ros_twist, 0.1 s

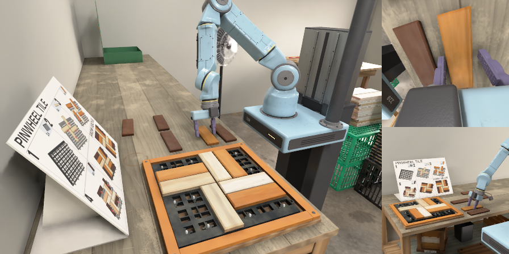R 431 87 879, 1 34 -94, 100 0 0, 56. Base. Camera 777 847 1304, -29 -85 -44, -95 32 0

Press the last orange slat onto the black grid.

twist: {linear: {x: 0.000, y: 0.000, z: 0.000}, angular: {x: 0.00, y: 0.00, z: 0.00}}
gripper: {position: 0.016}
cmd_vel: {linear: {x: 0.000, y: 0.000}, angular: {z: 0.00}}
